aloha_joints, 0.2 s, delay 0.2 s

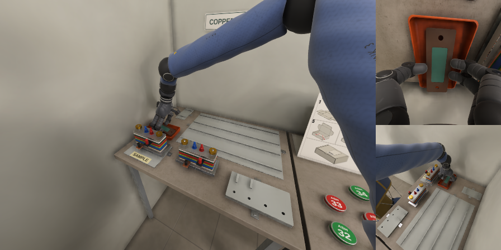R joints 124 1 -121 94 -43 27 29, 753 231 26, 6 22 -97, -94 33 2, 47, tips 0 -35 159, 15 34 160, -15 34 160. Torso joints 441. Base. Head 7 34. Camera 144 9 471, 82 10 -56, 12 -99 0
[2.160, 0.026, -2.117, 1.642, -0.755, 0.464, 0.498, 0.31, 0.000, -0.035, 0.159, 0.015, 0.034, 0.160, -0.015, 0.034, 0.160, 0.441, 0.000, 0.000, 0.000, 0.117, 0.594]

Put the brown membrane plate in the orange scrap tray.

[2.155, 0.032, -2.116, 1.650, -0.749, 0.449, 0.500, 0.21, 0.000, -0.029, 0.157, 0.015, 0.030, 0.159, -0.015, 0.029, 0.158, 0.441, 0.000, 0.000, 0.000, 0.117, 0.594]
